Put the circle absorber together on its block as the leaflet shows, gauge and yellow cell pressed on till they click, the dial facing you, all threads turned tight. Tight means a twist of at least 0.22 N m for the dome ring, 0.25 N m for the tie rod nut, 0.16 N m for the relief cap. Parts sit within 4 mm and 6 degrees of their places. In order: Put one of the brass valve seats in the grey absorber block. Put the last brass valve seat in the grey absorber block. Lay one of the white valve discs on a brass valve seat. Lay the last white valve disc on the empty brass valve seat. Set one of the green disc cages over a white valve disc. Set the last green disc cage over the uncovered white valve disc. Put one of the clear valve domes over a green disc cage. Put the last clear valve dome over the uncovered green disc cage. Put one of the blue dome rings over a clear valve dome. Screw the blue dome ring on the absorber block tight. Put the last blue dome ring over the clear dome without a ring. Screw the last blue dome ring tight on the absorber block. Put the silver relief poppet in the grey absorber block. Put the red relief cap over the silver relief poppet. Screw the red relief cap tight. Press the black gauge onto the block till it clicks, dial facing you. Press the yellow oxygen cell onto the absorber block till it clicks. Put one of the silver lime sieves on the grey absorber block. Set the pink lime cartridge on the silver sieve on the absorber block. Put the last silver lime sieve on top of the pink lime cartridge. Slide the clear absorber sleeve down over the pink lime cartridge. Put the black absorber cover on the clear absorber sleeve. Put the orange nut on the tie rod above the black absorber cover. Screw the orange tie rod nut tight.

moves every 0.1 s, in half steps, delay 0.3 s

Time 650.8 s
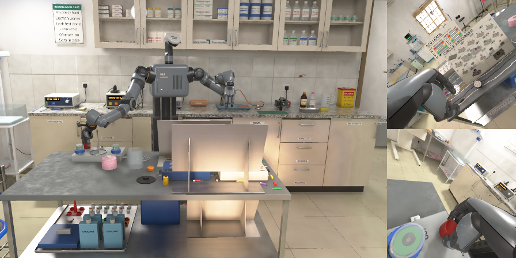C514 R333648735500600501442499582033t517522624i526572625m506571625r486543556e388593793 L558593783502600500498500600012t517473623i525434625m506456575r487460567e569586887

R500498500500494500500t500499500i500502500m500502500
R500500500500494500500t500498500i500502500m500502500
R500500500500488500500t500497500i500503500m500503500
R501500501500458500500t500495500i500504500m500505500r500499504
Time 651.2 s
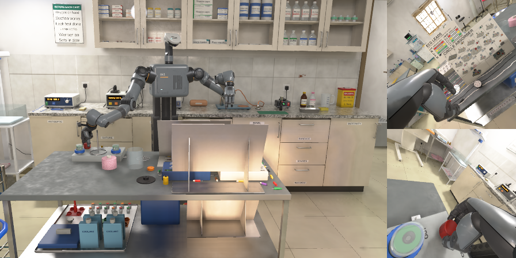C514 R333648735500600501439499579037t516520624i526573625m506573625r486543556e388595795 L558593783502600500498500600012t517473623i525434625m506456575r487460567e569586887

R501502501500424500500t500497500r500497506
R500502503500410500500i500502500r500497507
R500498503500410500500r500499505e482556590
R501500501500410500500r500500504
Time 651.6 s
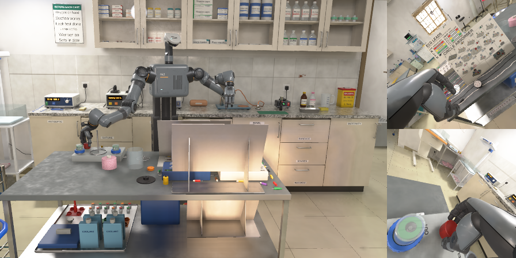C514 R333648734500600501417499556045t516516624i526577625m506577625r487541560e389604803 L558593783502600500498500600012t517473623i525434625m506456575r487460567e569586887

R501502501500410500500
R499502501501410499500r500500502
R499500501500408497500t501500500
R499498501499410499500e450504571
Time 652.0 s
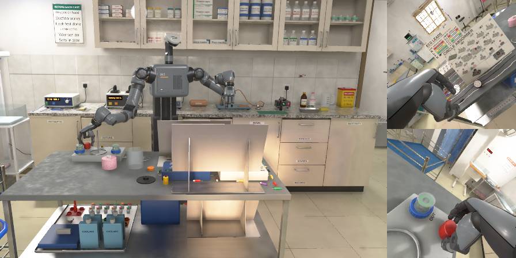C514 R333648735499600501401499489046t516515624i526577625m506578625r487540566e384614823 L558593783502600500498500600012t517473623i525434625m506456575r487460567e569586887

R499500501499408499500
R499500501499408499500
R497500500499410499500t500503500i500497500m500496499
R496500499500410497500t500505500i500495500m500494499
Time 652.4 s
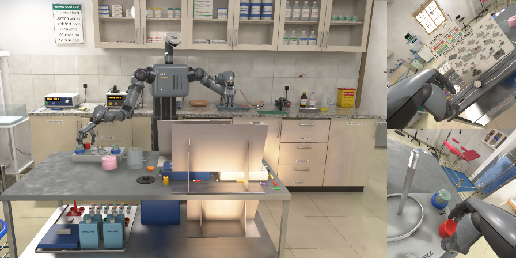C514 R333648735499600502431500427046t517515624i526577625m506578625r487540567e374615838 L558593783501600500498500600012t517473623i525434625m506456575r487460567e569586887

R496498499500408497500t500505500
R497498500500410497500t500505500i500495500m500495500
R497498500499418496500t500504500i500499500m500501500
R497496500499452496500t500504500i500501500m500501500
